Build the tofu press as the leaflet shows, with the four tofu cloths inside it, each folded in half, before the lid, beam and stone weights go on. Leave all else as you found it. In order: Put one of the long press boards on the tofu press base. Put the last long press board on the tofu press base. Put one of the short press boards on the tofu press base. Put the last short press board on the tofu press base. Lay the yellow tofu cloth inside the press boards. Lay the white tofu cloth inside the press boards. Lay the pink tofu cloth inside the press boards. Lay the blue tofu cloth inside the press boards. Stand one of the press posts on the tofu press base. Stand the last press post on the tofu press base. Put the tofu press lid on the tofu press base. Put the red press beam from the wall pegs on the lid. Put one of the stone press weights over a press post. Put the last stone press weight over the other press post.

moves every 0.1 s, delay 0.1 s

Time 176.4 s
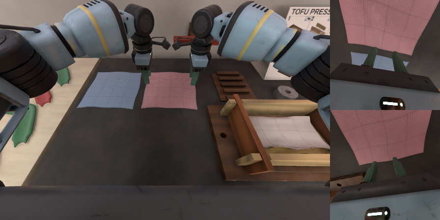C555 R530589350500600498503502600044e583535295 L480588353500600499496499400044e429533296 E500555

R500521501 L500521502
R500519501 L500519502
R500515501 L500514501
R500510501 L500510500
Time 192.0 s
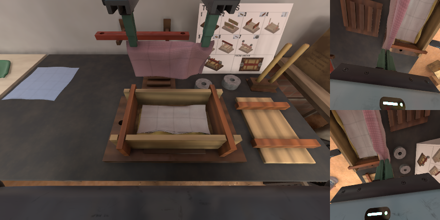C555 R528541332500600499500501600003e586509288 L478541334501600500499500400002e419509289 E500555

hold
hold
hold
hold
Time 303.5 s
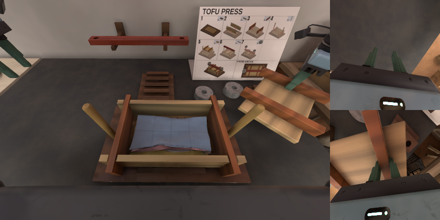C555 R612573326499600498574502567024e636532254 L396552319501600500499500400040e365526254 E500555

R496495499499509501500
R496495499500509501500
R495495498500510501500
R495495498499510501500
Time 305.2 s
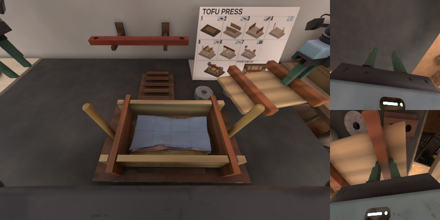C555 R605568324500600498598501520024e635530256 L396552319501600500499500400040e366526254 E500555

R490496499500508501500
R484495499500507501500
R480496499499506502500
R474497498499504502500
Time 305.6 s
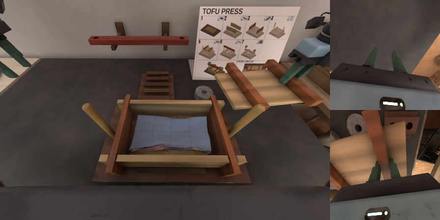C555 R602567324500600499599500512024e634528256 L396552319501600500499500400040e366526254 E500555

R468497498500503501500
R465497499500502501500
R463497499500502501500e489494514
R463497499e487493516
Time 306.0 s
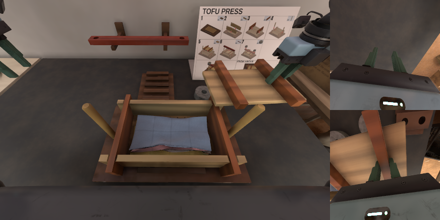C555 R589566323500600498600501506024e631528261 L396552319501600500499500400040e366526254 E500555

R464497499500501502500e487494515
R463497498500502502500
R463497498
R463496498500501501500
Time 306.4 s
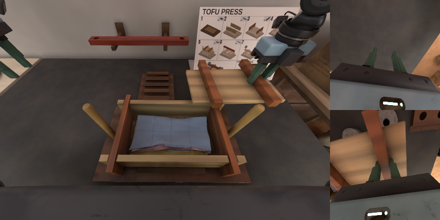C555 R573566322499600498600501503024e625525268 L396552319501600500499500400040e366526254 E500555

R465498497500501501500
R467498496500501502500
R470498496e485495512
R472498495e485494511
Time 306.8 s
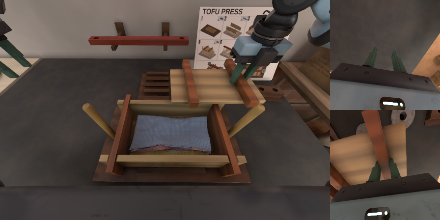C555 R557565321500600498600500501024e618524275 L396552319501600500499500400040e366526254 E500555

R473499494500500501500e486495510
R474499493
R474499492
R473499492
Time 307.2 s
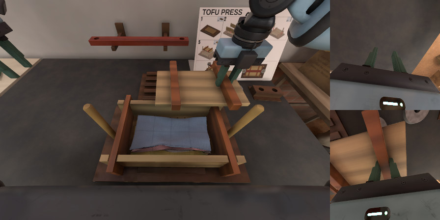C555 R546566319500600498600500500024e611522280 L396552319501600500499500400040e366526254 E500555

R473499492
R474499491
R476499490
R480499489
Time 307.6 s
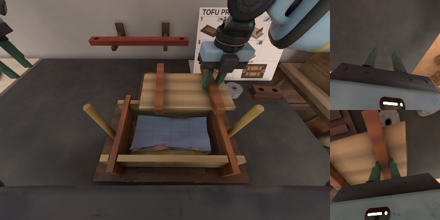C555 R534566315500600498600500501024e604522284 L396553319501600500499500400040e366526254 E500555

R485499487e493494502
R490500485e497495500
R493500483
R495500481
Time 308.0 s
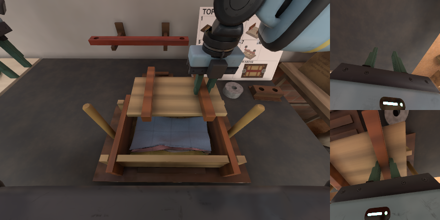C555 R527566309500600498600500501024e600519286 L396552319501600500499500400040e366526254 E500555

R497500480
R498500480
R498500480
R497500480
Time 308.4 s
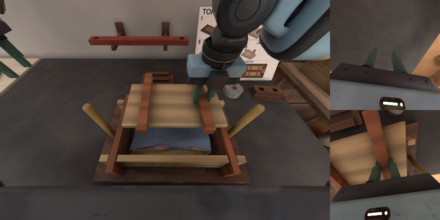C555 R526567301500600498600500501024e601519285 L396552319501600500499500400040e366526254 E500555

R497500480
R498501480
R498501480
R498500483
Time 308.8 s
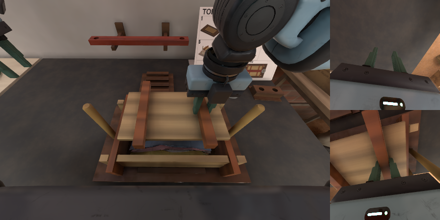C555 R525568292500600498600500501024e602519285 L396552319501600500499500400040e366526254 E500555

R498499487
R499499493
hold
hold
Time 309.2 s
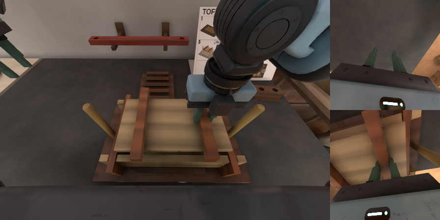C555 R525568286500600498600500501024e602519285 L396552319501600500499500400040e366526254 E500555

R499501500501501502500e499497498
R499503499
R500504499501501501500
R500505500501501501500
